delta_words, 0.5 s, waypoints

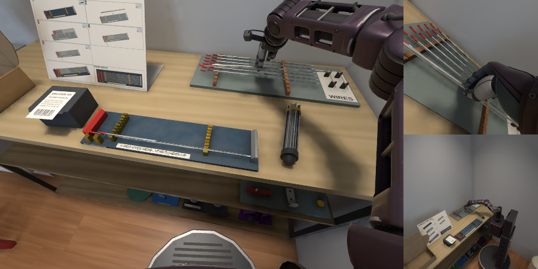R 202 315 548, 0 100 0, 21 0 98, 1, tips 13 32 104, 20 45 106, 6 46 106, -8 33 53, -18 33 47. Base. Head 2 52. Camera 1147, 0 79 62, 100 0 0

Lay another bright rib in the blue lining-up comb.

R up 18 close 1t501504499i500497499m500499499r500500501l500500500 B500500500
